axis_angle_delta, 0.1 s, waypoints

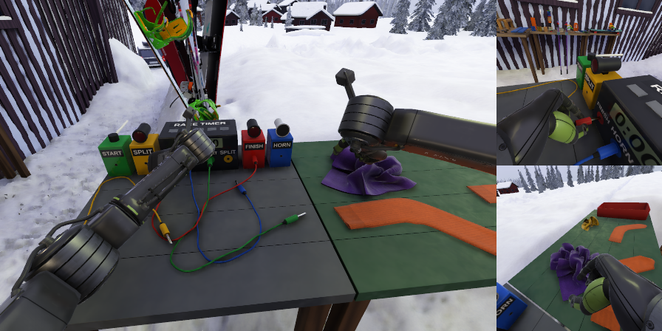R 590 -308 939, 64 12 -76, 17 -98 -2, 19, tips 15 23 124, 15 71 125, 7 43 74, -10 40 66, -21 39 59. L 725 155 832, 65 0 -76, 0 -100 0, 3, tips 16 -33 124, 16 -57 126, 6 -45 63, -10 -43 56, -22 -42 51. Base. Camera 112 -12 1218, 84 -10 -54, -11 -99 0

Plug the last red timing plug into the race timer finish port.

right position: 0.0 0.0 0.0; rotation: -0.26 0.76 -0.60 0.1; gripper: 2.0; thumb: 0.0 0.0 0.0; index: -0.1 0.0 0.0; middle: 0.0 0.0 0.0; ring: 0.0 0.0 -0.1; little: 0.1 0.0 0.0
left position: 0.5 0.0 0.0; rotation: -0.06 0.25 0.97 0.9; gripper: 0.0; thumb: 0.2 -1.4 -0.5; index: 0.2 1.4 -0.5; middle: 0.0 0.0 0.0; ring: 0.0 0.0 0.0; little: 0.0 0.0 0.0
base: 0.0 0.0 0.0
